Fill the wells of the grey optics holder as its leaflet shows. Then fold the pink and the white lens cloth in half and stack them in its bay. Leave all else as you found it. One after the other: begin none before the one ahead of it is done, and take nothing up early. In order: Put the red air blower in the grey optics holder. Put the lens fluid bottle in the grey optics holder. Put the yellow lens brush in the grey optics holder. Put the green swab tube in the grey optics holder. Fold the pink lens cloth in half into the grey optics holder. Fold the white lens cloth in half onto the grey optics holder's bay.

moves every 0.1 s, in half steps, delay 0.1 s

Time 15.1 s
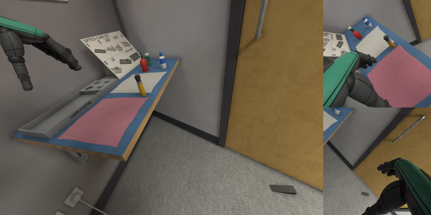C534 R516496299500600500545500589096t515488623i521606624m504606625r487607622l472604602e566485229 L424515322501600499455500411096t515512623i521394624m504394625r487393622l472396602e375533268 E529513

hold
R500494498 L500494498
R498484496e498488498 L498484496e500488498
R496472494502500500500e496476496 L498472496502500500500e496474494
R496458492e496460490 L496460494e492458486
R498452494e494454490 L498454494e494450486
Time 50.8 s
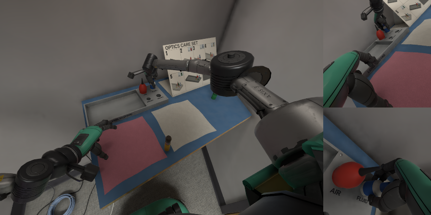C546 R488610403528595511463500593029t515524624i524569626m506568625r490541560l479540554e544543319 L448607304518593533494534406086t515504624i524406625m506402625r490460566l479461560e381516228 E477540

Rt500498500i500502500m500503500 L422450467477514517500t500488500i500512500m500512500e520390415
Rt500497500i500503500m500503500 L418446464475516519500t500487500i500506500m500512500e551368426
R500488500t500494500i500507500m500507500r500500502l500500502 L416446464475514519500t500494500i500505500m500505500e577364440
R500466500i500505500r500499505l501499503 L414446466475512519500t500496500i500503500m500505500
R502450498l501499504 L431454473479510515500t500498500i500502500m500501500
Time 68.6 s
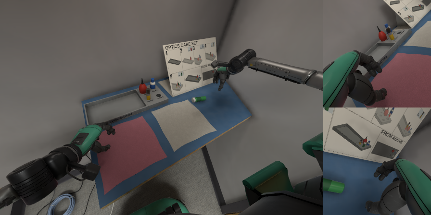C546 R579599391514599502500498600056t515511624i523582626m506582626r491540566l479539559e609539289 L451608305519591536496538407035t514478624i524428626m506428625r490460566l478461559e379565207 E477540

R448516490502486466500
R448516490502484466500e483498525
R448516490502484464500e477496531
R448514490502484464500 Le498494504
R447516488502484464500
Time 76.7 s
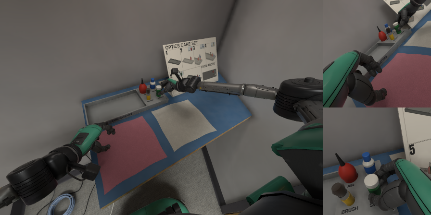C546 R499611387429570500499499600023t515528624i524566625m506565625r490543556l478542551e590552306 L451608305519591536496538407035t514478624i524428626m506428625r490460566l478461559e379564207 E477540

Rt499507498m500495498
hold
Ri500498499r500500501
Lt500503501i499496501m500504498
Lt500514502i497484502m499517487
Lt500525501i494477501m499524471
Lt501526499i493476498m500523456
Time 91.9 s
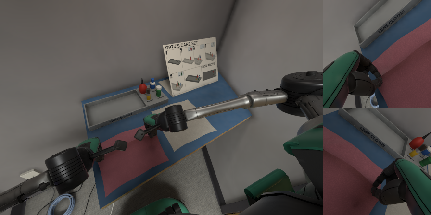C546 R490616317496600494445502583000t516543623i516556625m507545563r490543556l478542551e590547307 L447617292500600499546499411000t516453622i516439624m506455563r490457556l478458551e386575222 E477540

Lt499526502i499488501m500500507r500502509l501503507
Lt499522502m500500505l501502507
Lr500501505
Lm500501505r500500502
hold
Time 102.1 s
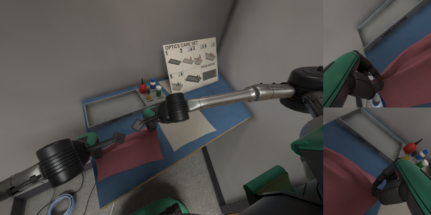C546 R489602319495600495445501583000t516543623i516556625m507545563r490543556l478542551e591542307 L446608294501600498546498411000t515460623i516445624m507455563r490457556l478458551e386572226 E477540

R480470553506496494500e475478519 L486486549504504498500
R475500567506496490500 L481506563504506494500
R471520575506494490500 L477520569504508494500
R471524575508494490500 L475522569502508494500e498494506
R471522575508496492500 L475520567502506496500
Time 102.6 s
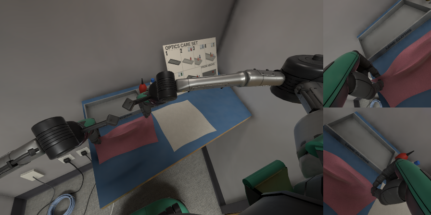C546 R482600336503600500441502581000t516543623i516556625m507545563r490543556l478542551e581540313 L441608309505600500541498409000t515460623i516445624m507455563r490457556l478458551e386571228 E477540

R471518573506498494500 L473516567504504496500
R469514571504498498500 L471510565
R467510570 L467506564
R465508568 L467502564
R465508568502500500500 L469502563
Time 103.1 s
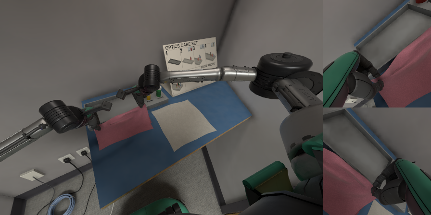C546 R474603352506600502440502580000t516543623i516556625m507545563r490543556l478542551e569541317 L433611324507600501539499408000t515460623i516445624m507455563r490457556l478458551e388570233 E477540

R467510566 L469502559
R469512563 L471506557e509492526
R471516559 L472508553
R470522555 L474512549
R474526549 L476514545
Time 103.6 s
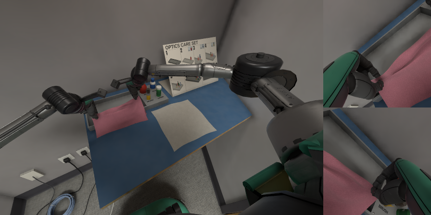C546 R465606368507600503440502580000t516543623i516556625m507545563r490543556l478542551e556544319 L425612339507600502539499408000t515460623i516445624m507455563r490457556l478458551e391569240 E477540

R476528545 L478518541
R478530543 L480518539
R478530543 L480518539
R478532543 L480518539
R478530543 L480520539
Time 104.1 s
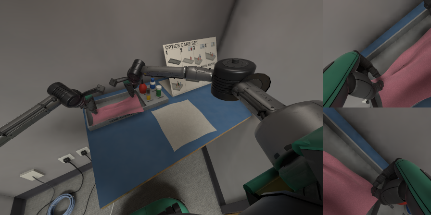C546 R458614380506600503440502580000t516543623i516556625m507545563r490543556l478542551e543548319 L419617350507600502539499408000t515460623i516445624m507455563r490457556l478458551e395569245 E477540

R480530541502500500500 L482518537
R482524537 L483516531
R489516521 L491508518
L496502506
R500500500
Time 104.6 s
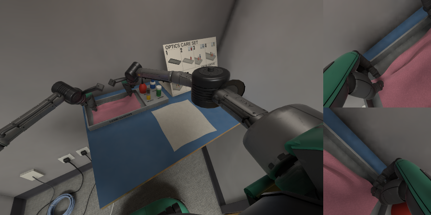C546 R454619387507600503440502580000t516543623i516556625m507545563r490543556l478542551e532552316 L415620356507600502539499408000t515460623i516445624m507455563r490457556l478458551e399569249 E477540

hold
R500500500
hold
R502504498 L502504496
R504510492 L504510492
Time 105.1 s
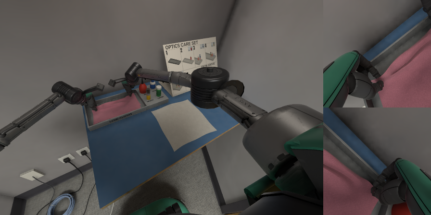C546 R454619387506600503440501580000t516543623i516556625m507545563r490543556l478542551e532552316 L415621356507600502539499408000t515460623i516445624m507455563r490457556l478458551e399570249 E477540

R507510486 L505510488
R511506481 L507506486
R513502479 L507502484
R511502477 L507502484
R511500479 L507502484e490496490
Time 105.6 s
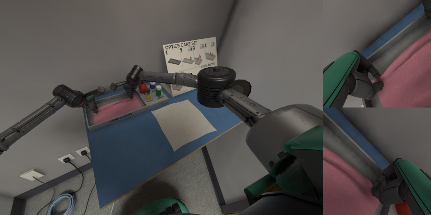C546 R456621383506600504440501580000t516543623i516556625m507545563r490543556l478542551e538552318 L417622353506600502539500408000t515460623i516445624m507455563r490457556l478458551e397571247 E477540

R511500479 L509502484
R509500484 L507502488
R506500490 L504502494
R502500498
hold
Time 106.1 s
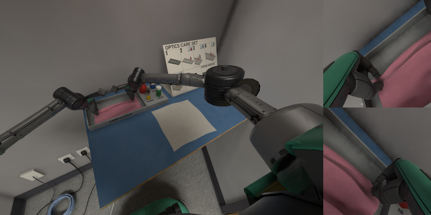C546 R458621380506600504440501580000t516543623i516556625m507545563r490543556l478542551e543551318 L418622351506600502539500408000t515460623i516445624m507455563r490457556l478458551e396571245 E477540

hold
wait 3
R500502502
hold
hold
R502500500
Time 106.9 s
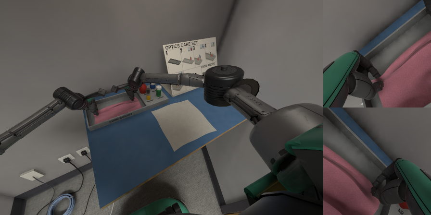C546 R458621380506600503440501580000t516543623i516556625m507545563r490543556l478542551e542552318 L418622351507600502539499408000t515460623i516445624m507455563r490457556l478458551e396571246 E477540

Lt501489497
R500500502t500505498i501491497m500500502r500499502l500499501 L500500500t501494498i501505498m500500502r500501502l500501501
Rt499496500i500500499m500499507r500499504l501499503 L498498502t500503500i499497500m500501507r500502506l501502505
R498498504t499490501i499505500m499500507r501497507l501498507 L496496506t500510501i499492501l500501506
R498498506t499489502i499506501m499499509r500498508l501498506 L496494508t500511501i499491501m499501509l501502507
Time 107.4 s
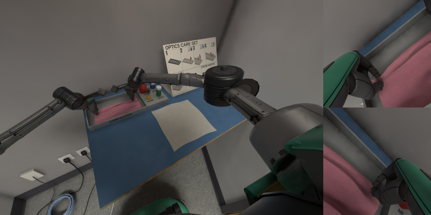C546 R458621380506600503440501580000t515537623i516559625m506544569r490540562l479540556e542552318 L418622351507600502539499408002t515465623i516440625m507456569r490459561l478460556e396570246 E477540

R496496506i499506501r500499505 L498490508t500508501i499493501r500500502
R496496504r500500502l500499502 L496490506r500500502
Rt500499500r500500501 Li500499500r500500502
R498496502l500500501 L496498502r500500502
R494498508 L496498508r500500502
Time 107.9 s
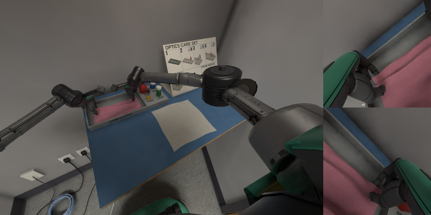C546 R458621381506600503440501580007t515531625i515563625m506543574r490540565l479539559e541551318 L417620352507600502539499408010t515471624i516436625m506457574r490460564l479461559e397570247 E477540

R491498516 L493498516
R489500521 L491500520
R489498521 L489500521r500500501
R491492518 L491490518
R493482514 L493480514t500495499i500505499m500500499r500500499l500499499
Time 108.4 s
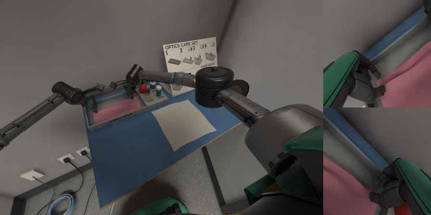C546 R455620386506600503440502580007t515531625i515563625m506543574r490540566l479539559e534552317 L415620357507600502539499408010t515471624i516436625m506457574r490460566l479461559e399569250 E477540

R496466508 L496464508t501490497i501510497m500500497r500500497l501499498
R500452504 L498454500t500499500i500501500m500500501r500500501l500500501
R502446500 L500448498t500504501i499496501
R500454498 L502454498m500500502r500500502
R500472498 L502470498
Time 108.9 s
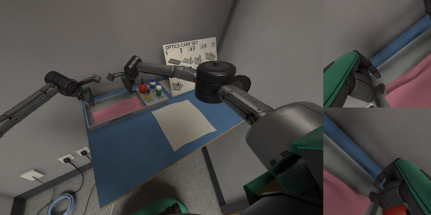C546 R454609387506600503440501580007t515531625i515563625m506543574r490540566l479539559e535547318 L414609358507600502539500408008t515470624i515437625m506457574r490460566l478461560e398565251 E477540

hold
R500498500
R500498500
hold
hold
hold
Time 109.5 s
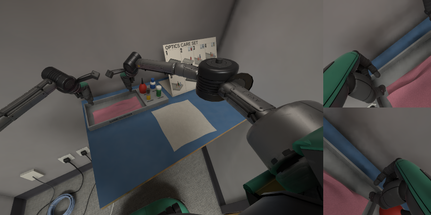C546 R454608387506600503440501580007t515531625i515563625m506543574r490540566l479539559e536547318 L414608358507600502539499408009t515471624i515437625m506457574r490460566l478461560e397565251 E477540

R502498498 L500500500
hold
hold
hold
R504480494t500497500i500502500
R513462483t500492500i500508500
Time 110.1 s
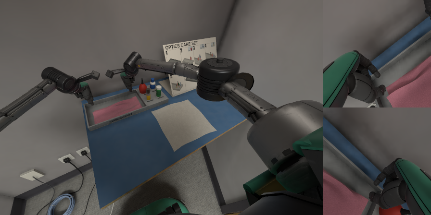C546 R455608386506600503440501580007t515531625i515563625m506543574r490540566l479539559e537546318 L414608358507600502539499408009t515471624i515437625m506457574r490460566l478461560e397565251 E477540

R538466458500502502500t500487500i499513500
R563486431498504502500t500485500i499516500 L504498498t500503500i500496500
R576500415498506502500i500511500 L522498493t500509500i500490500
R578504410 L543498486t500514500i500485500
R580506410496504500500e603488477 L569500477500500498500t500513500i500487500e504504502
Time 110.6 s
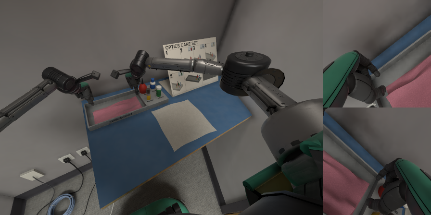C546 R468603373505600504442500582032t515515625i515580625m506543574r490540566l479539559e561542319 L417608357507600502539499408017t515476624i515430625m506457574r490460566l478461560e398566251 E477540

R582506412496506500500 L587500470
R589508420496506502500 L599500468
R595508428496506502500 L605500465
R603508441 L607500465
R608508451496504500500 L607498465500498498500
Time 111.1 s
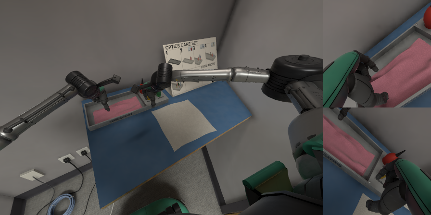C546 R491604354503600503446500584033t515514625i515580625m506543574r490540566l479539559e588541309 L441608350507600502539499408033t515487624i515420625m506457574r490460566l478461560e402569254 E477540

R615508467496506500500 L607498465
R617508479496506502500 L605500465e541508524
R618508493496506502500 L605500465500500498500e545506526
R618508505 L607500467e551508526
R617508511498504500500 L607502465e559510525
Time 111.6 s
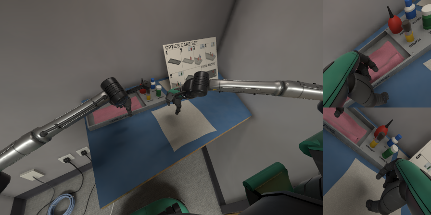C546 R524606350502600500450501587033t515514625i515580625m506543574r490540566l479539559e609540288 L471608342509600503540500409033t515487624i515420625m506457574r490460566l478461560e413572260 E477540

R617508515498506502500 L605500465
R615506513498506502500 L605498465500500498500
R607510513 L605500467
R576522509500504500500 L603502467500498498500e569490523
R544534506 L597506468e559468529
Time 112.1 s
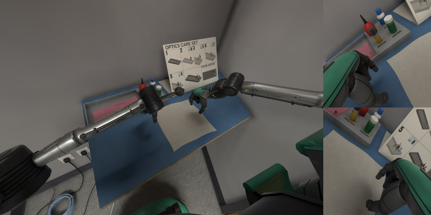C546 R550609354501600499454501589033t515514625i515580625m506543574r490540566l479539559e618539273 L499608335510599503541499409033t515487624i515420625m506457574r490460566l478461560e431573267 E477540

R516528503 L567520479e539468522
L536532488e520488509
R498500500 L512524495
hold
hold
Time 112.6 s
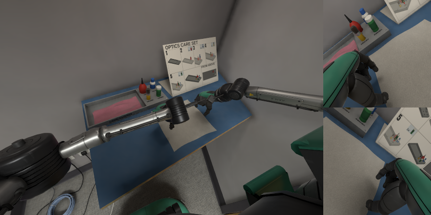C546 R553613355501600499454501589033t515514625i515580625m506543574r490540566l479539559e618539272 L508613332509599504541500409033t515487624i515420625m506457574r490460566l478461560e437569270 E477540

hold
R500514502 L498520502
R500528506 L498538504
R500538506 L498548504
R500538504 L500546502
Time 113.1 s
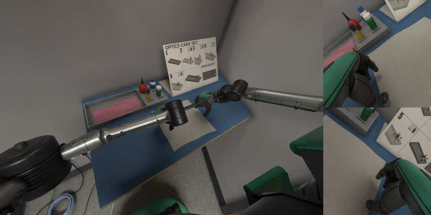C546 R553617355501600499454501589033t515514625i515580625m506543574r490540566l479539559e617539275 L508618333510599504541499409033t515487624i515420625m506457574r490460566l478461560e437572269 E477540

R500534502 L500540502500502500500
R500528500 L500530500
R500516500500500500500 L500516500
hold
Li500500501
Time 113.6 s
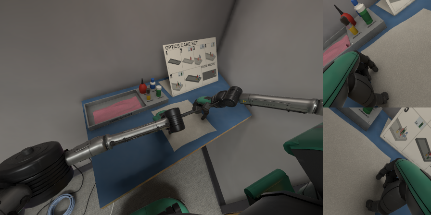C545 R553623357501600500454500589033t515514625i515580625m506543574r490540566l479539559e616540278 L508624334510599504540500408033t515486624i515420625m506457574r490460566l478461560e438574268 E477540

hold
R502506498t500505500i500497500 Lt500497501i500503501
R502504496496500498500t500510500i500492500 L500508498494500498500t500491500i500508500
R504504496494500498500t500514500i500488500 L500506496t500488500i500512500
R504504494t500512500 L502506494494500498500t500489500i500509500
R506504490t501511500i501487500 L501506488t500490500i500500499
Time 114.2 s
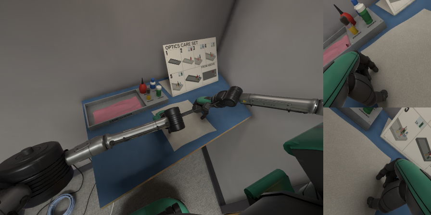C546 R553623356501600499454501589019t515526625i514577626m506543574r490540566l479539559e616540276 L508624333511599503540499408022t515476624i515421626m506457574r490460566l478461560e437574267 E477540

R507504488t501506500i501497500 L503508486t500490500
R507506488t500505498i501490498 L503508488498498500500t500490500i500501499
R506506490t501510496i502484496m500500497r500500497l501500497 L504506490t500500499i500509500m500500499r500500499l501500499
R506506490t501513496i502480496 L504506490t501496497i501517499m500500497r500500497l501500497
R506504492t501510497m500500497r500500497 L504506490t501492496i502521498e498496502
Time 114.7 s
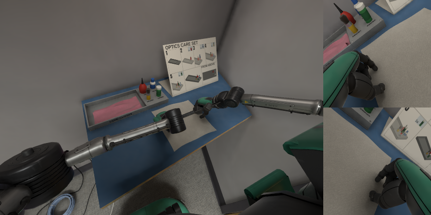C546 R554623354501600498454502589001t516537622i516565624m506543572r490540564l479539558e617540275 L509624331511599503541499409015t515467624i515418625m506457574r490460566l479461560e437574267 E477540

R504500492500500500500t500505499m500500497r500500497l501500498 L503506488m500500497r500500497l501500497e498496502
R504498492t500503499i500496499m500500497r500500497l501500498 L503506488m500500497r500500497l501499497
R504498494t500503499m500500497l500500498 L503504488498500500500t499508503i499494501m500500503r500500503l500500503
R502500494t499491504i498507503m500500506r500501505l500500504 L504502490t499508504i499491501
Rt499492504i499504503 Lt499506503
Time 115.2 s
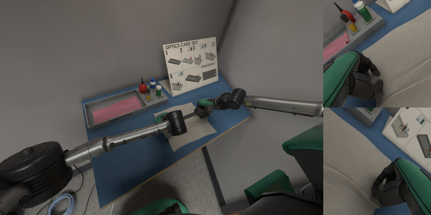C546 R555623352501600498454502589000t516544621i516556623m506543568r490539560l479539555e617539273 L510624329511599503541499409004t515463622i516430625m506457572r490460564l479461558e437574267 E477540

Rl500500504 L500504498t500499501
Ri500500502 Li500502500
R500500502t500505499i500499500m500501500 L500500502500500500500t501493498i501508499m500500498r500500498l500499498
Rt501511497i501493498m500500497r500500497l500500498 Lt501488496i501514498m500500497r500500497l501500497
R500502500t501516495i502488495 Lt501488496i501513498m500500497l501500497
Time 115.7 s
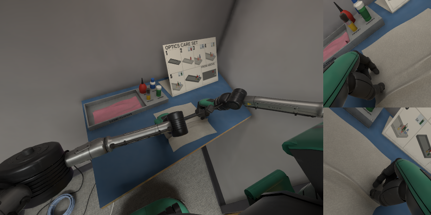C546 R555623352501600498454502589000t515541623i516555625m506544574r490541565l479539559e618539273 L510624329510599503541499409000t516460623i516434624m506457572r490460565l479461558e437574267 E477540

Rm500500497r500500497l501500497 Li500509498m500500497r500500497l501500497
Rm500500497r500500497l501501497 Lt500495499i500505499m500500497r500500497
Rt501508497i501493497m500500497r500500497 Lt500496499i500504499m500500497r500500497l500500498
Rt501504499i501496499m500500497r500500497l500500498 Lt499511504i499492503m500500499r500500499
Rt500502500i500499500m500500497r500500497l500500498 L500500498t499511503i499497502m500500506r500500505l500500504
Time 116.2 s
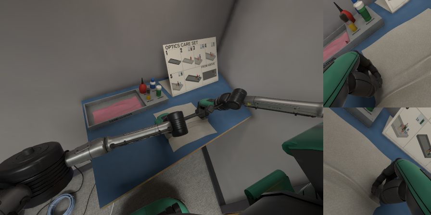C546 R555623352501600498454502589000t515544623i516554624m506544569r490540561l479540555e618539273 L510624329510599503541499409000t516453621i516441623m506457568r490460561l479461555e437574267 E477540

R500502498502500500500t500501500i500501500m500500497r500501498 L498502496l500500505
R502502496t500501500l500501499 L498504494i500502501
R504502494i500501500m500500501r499501501l500500501 L500504492i500503501
R502502494t500499500m500500502r499500503l500500502 Li500504500
Rm500500503l500499503 Lt500497500
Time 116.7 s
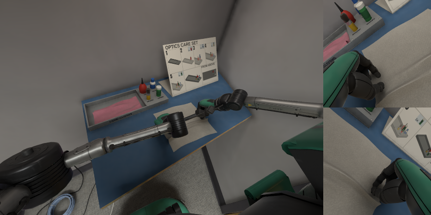C546 R555623351501600499454501589000t515543624i516557625m506544567r490541559l479540554e618539272 L510624328511599504541499409002t515464624i516437626m506457574r490460566l479461560e437574267 E477540

Ri500499500m500500503r500500503 Lt500501501i500504499
Rm500500503l501500502 Lt501497499i501509498m500500499r500500499l500500499
Rt501504499i501495499 Lt500501500i500503499m500499500r499500500l501500500
Rt501509497i501490497m500500499r500500499l500500499 Lt500496500r500500501l501500500
Rt501512495i502487495m500500497r500500497l500500498 Lt500498501r500500501
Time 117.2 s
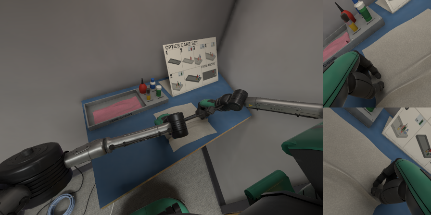C546 R555623351501600499454501589000t515544623i516556625m506544571r490541563l479540557e618539272 L510624328511599504541499409000t515462624i516440626m506456574r490460566l479461559e437574267 E477540

R502502498500500500500t501511496i502488495 Lt500497501
Rm500500497r500500497l501501498 Lt500496500i500501500
R500502500t500495502i500503501m500499500r500500499l501500500 Lt500494500
Rt500500501i500499501m500500506r500499506l500499505
R500502500t500502501 Lt500495500
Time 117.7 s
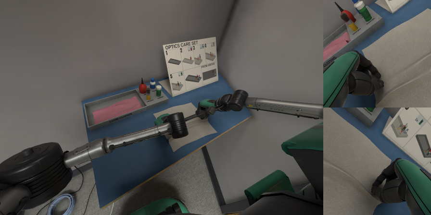C546 R555623351501600499454501589000t515543624i517555625m506543569r490541561l479540556e618539272 L510624328511599504541499409000t515456625i516438626m506456574r490460566l479461560e437574267 E477540

Ri500497501 Lt500497498i500506498r500500499
Rt500504500i500496500 Lt501490496i502514496m500501497r500500497l500500498
Ri501495499 Lt501486494i503518494m500500497l500500497
Ri501496499 Lm500500497r500500497
Rt501509497i502489496m500500499r500500499l501500499 Li502515495m500500497r500500497l501500497
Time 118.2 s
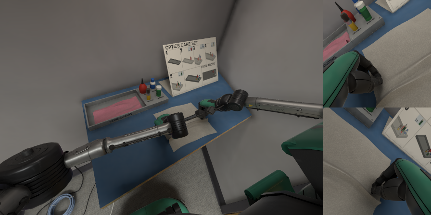C546 R555623351501600499454501589000t515543625i516554626m506544574r490540566l478539560e618539272 L510624328511599504541499409000t515452624i516442625m506456572r490460564l479461557e437574267 E477540

Rt502515495i503483494m500500497r500500497l501500497 Lm500500497r500500497
Rt502518493i503480492 Lm500500497r500500497l501499498
Rm500500497r500500497 L502504498m500500497r500500497l500500498
R500496500m500500497r500500497l501501497 L502496498m500500497l500500498
R500486500m500500497 L502486498m500500497r500499497l500500498
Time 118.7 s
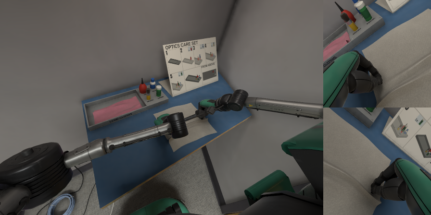C546 R555623350501600499454501589000t514544625i520552626m506544570r490540562l479539556e618539272 L510624328511599503541499409000t515452624i516443625m506456567r490460559l479461554e437574267 E477540

R500476502m500500497r500500497 L502476500m500500497l500499498
R500472502m500500497r500501497l500500498 L500472500m500500497
R500474500m500500497l500500498 L500474500m500499498r499499499l500499499
Rt501507498i498493498m500500497r500501498l500500498 Lt501488495m500499498l500499499
Rt501505497m500500499r499501500l500501500 Lt500497498i501506498m500499497r500499498l500499498
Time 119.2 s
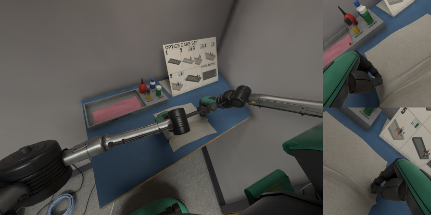C546 R555617351501600499454501589000t514544625i520552626m506544566r490541558l479540553e619538270 L511618328511599503541499409000t515453624i516443625m507455563r490459557l479459551e437573268 E477540

R500500500i499492497m500500502r500501502l500500502 Lt501501499i501503499m500501500r500498499l500499500
Rm500500504r500500503 Li501502499m500501503r500499501l500500502
Rt502505498i501495498 Lt500499499m500501504r500500503l501501503
Lm500500504r500500503
Rt501501499i499500500m500500501r500500501l500500501 L500498500t500504500i500498500m500500502r500500502l501501502
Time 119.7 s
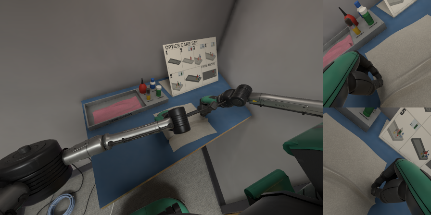C546 R555617351501600499454501589000t514541625i517552626m506544568r490541561l478540555e619538270 L511618328511599503541499409000t515455624i517443625m507456565r490458558l478459553e437573268 E477540

Rt500487501i498513502m500500503r500500502l500500502 Lt500519502i499485502m500502504r500500503l501502503
Rt501476501i498525501m500500505 Lt500530501i498474501m500500504r500502506l500501506
Rt501474500m500500505r500500502l500500502 Lt500531500i499475500m500500503
Ri499517498m500500502r500500502l500500502 Li499485499m500499505
Rm500500501 Lr500500502l500500501
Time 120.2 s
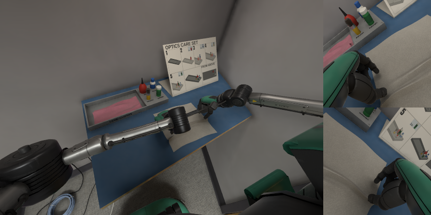C546 R555617351501600499454501589026t515518625i515575627m506544574r490541563l478540557e619538270 L511618328511599503541499409034t515486625i515418626m507456570r490460565l479461559e437573268 E477540

Rr500500502 Li500499500
Ri500501500l501500501
Rt500501500i500499500
Rt500501500i500499500r500499501 Lt500499501i500501500
R498502506l500499501 L498506504
R495508512 L496512510t500499500
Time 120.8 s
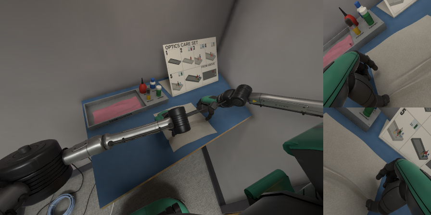C546 R555617351501600499454501589032t515514624i515579625m506544574r490540566l479540559e619538270 L510619328511599503541499409040t515491625i515415626m507456574r490460566l478461559e437573268 E477540

R495512512 L496518510500500502500
R496514506 L498518506
R500514502 L500520502
R500514498 L500518500
R500514498 L500514498
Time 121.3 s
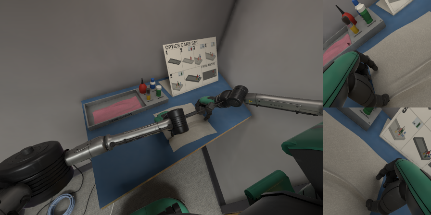C546 R554621353501600499454501589032t515515624i515579625m506544574r490540566l479539560e618539273 L510623330510599503541499409039t516490624i515416626m507456574r490460566l478461559e438574267 E477540

R500516498t500501500i500499500 Lt499500500
R500512498t500506500i500493500 L500504498t499494500i500506500
R502506498498500500500t500512500i500488500 L502504496498500498500t500489500i500511500
R504504494t500511500i501488500 L502504494t500489500
R506506492t500511500i501486500 L504504490t500490500i500499500
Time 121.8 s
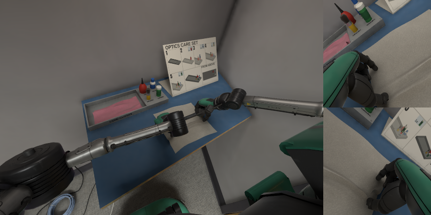C546 R554623353500600499454501589022t515522624i514575626m506544574r490540566l479539560e617539273 L510624329510599504541499409031t515483624i515417626m507456574r490460566l478461559e438575267 E477540

R506506490t500510500i502484500 L503506488t500491500
R506506490t500510500 L506506490t500491500
R506508490t500505499i501487497l500500499 L504504492t500491500i500499500
R506508490t501511497i503482495m500500497r500500497l501500498 L504504492t500490500i500499500
R506506490t501515495i503479493l501500497 L504504492t500499499i501505500
